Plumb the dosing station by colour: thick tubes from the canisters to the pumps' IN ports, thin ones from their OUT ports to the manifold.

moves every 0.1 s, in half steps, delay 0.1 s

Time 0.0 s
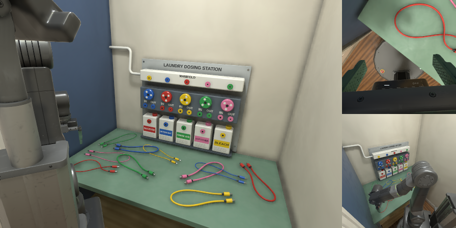C520 R380622460500600500591500542110e406507391

hold
B500499497
B499495489
B497491477
B495486465
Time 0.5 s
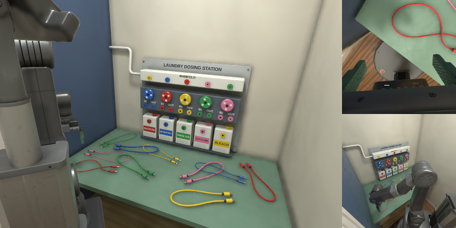C520 R385622462500600500592500539110e409507392

B493482455
B492478447
B491476439
B490473432
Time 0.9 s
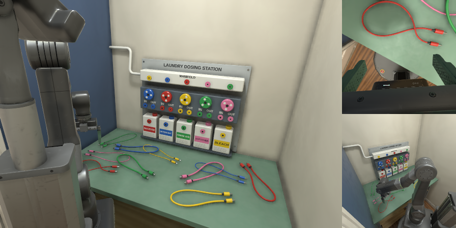C520 R409622466500600500597500524110e422507393

B489471427
B489470424
B488470422
B488470423
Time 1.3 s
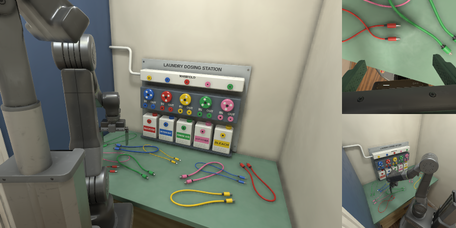C520 R446622466500600500600500501110e441507392

B488471425
B489472429
B490474435
B492477442
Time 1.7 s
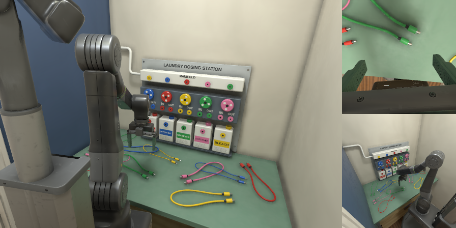C520 R479622457500600500598500479110e458507387

B493481450
B495485459
B496488470
B498492482
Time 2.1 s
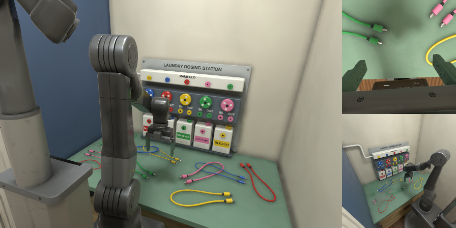C520 R497622449500600500594500467110e467507382

B499497493
hold
hold
R503502514505514497460
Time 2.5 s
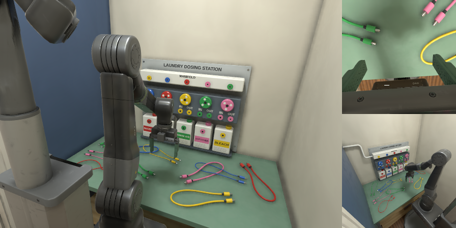C520 R498622448500600500594500466110e468507381

R510506531510530497460
R516512549514546492460
R521516562518560488500
R519516567519564485460
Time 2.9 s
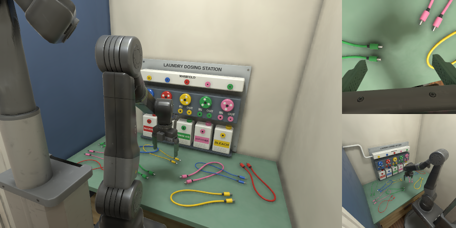C520 R502624458507599509577500437086e469508387

R519514567517564481460
R518514565514562481460
R517516564513562482460
R519516563509564479461
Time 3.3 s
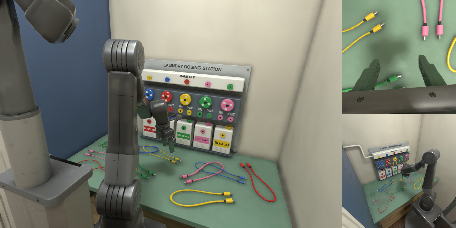C520 R506628473526596511540500408042e469511401

R518518565507566476500
R519520572505570472500
R520524578502574467500
R520528578497574465500
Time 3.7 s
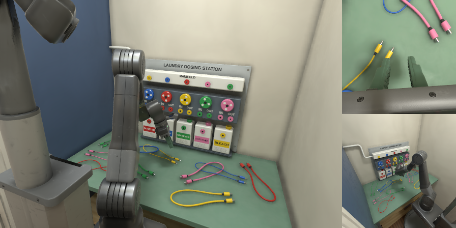C520 R510632489547588493488499401025e468521425

R521534571493568467500
R523550554492556473500
R524560535491544480500
R518554513494524490500
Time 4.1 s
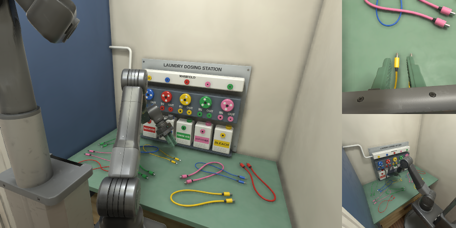C520 R515643501555575465447500416025e468542452

R512542498
R507522492502500499500
hold
hold
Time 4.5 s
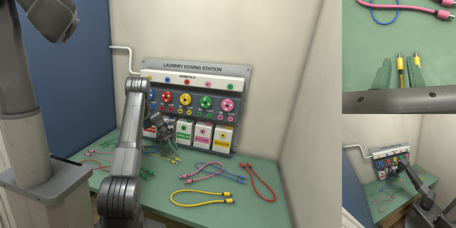C520 R517649501556574462444500417025e469546456

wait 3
R503496496
hold
R503498496
hold
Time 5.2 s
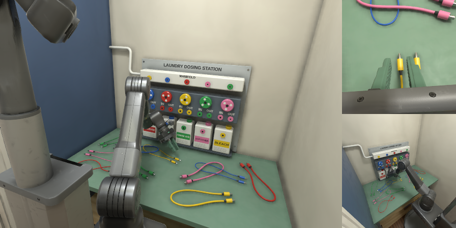C520 R517649501555574463444500417025e469545455

hold
R501516497
R503534496
R504548495
R504548495
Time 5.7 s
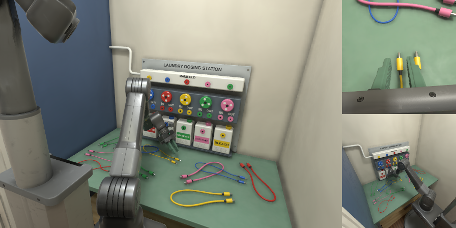C520 R517654501556574462444500417025e469549458

R504540495
R504526495500500500475
R503514496
hold
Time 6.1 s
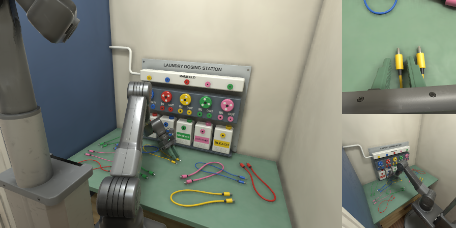C520 R518662500556574462444500417025e470552461

hold
hold
R501498497
hold
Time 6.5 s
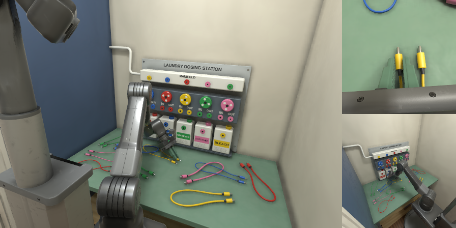C520 R518662500556574462444500417011e470552461

hold
hold
R499472498
R501442497
R509412488501494502500
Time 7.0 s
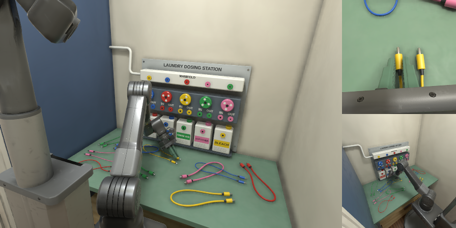C520 R518656500556574463444500417011e470549458

R520394478501490502500
R527382471501488502500
R532382466500484500500
R534382463500482500500
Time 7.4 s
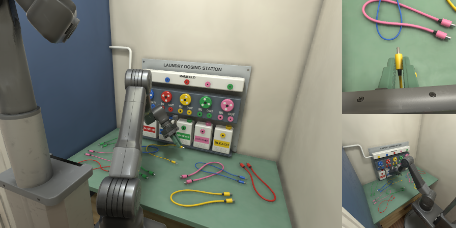C520 R524632494558575469452500412011e472532442

R535384460500482500500
R537384459500482500500
R535384460499482503500
R535384460501482502500
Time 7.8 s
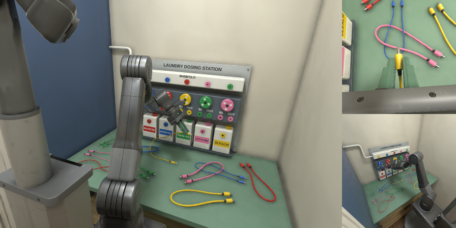C520 R531606486561576477465500406011e473519422

R537386459500482500500
R537386459500482500500
R536384462500482500500
R535384460500480500500
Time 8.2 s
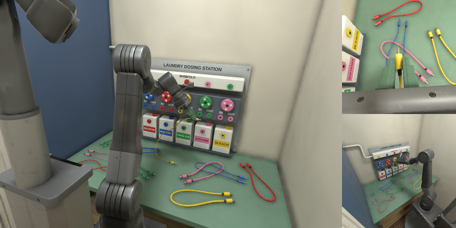C520 R539581478563577487479500402011e473511403

R535384460500480500500
R535384460499480498500
R533386461499480498500
R531384462499480498500
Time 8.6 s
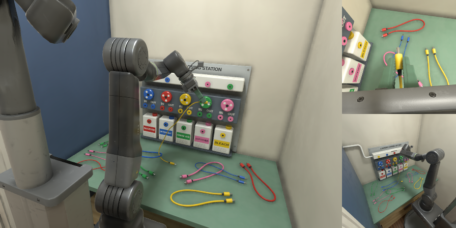C520 R547556469564577496495500400011e471508388

R525384463500478500500
R504390475500474500500
R474404489499472498500
R432444517500472500500
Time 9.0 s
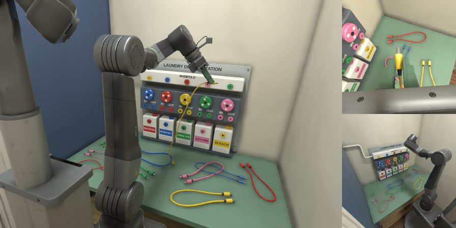C520 R548533464564576509514499401011e469507380

R397486541500474500500
R385508552500476500500
R383516553501478502500
R385520552500478504500
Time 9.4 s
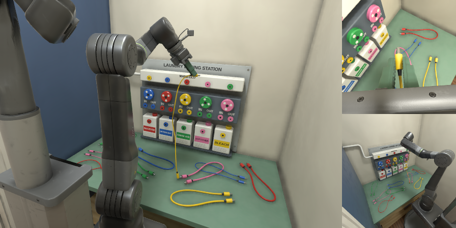C520 R524532474561576520532500405011e467507376

R385522552499478503500
R383522553499478503500
R383522553499478503500
R386522554501480502500
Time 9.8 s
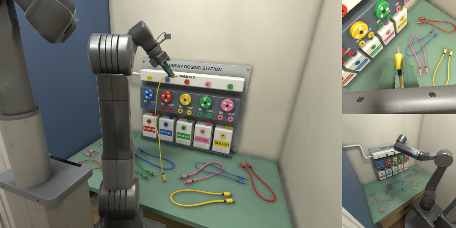C520 R499536485556577529547499412011e466507378

R386522554501480502500
R384522555499478503500
R390528557499476503500
R409542559501472502500
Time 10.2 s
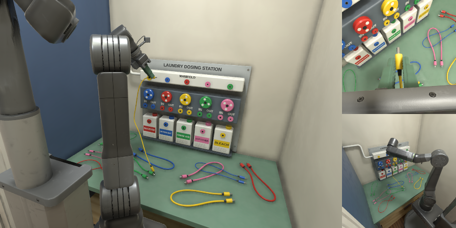C520 R475541497550578538561499421011e462508386

R440556556501468502500
R506568540501470502500
R570574523500472500500
R603574512500474500500
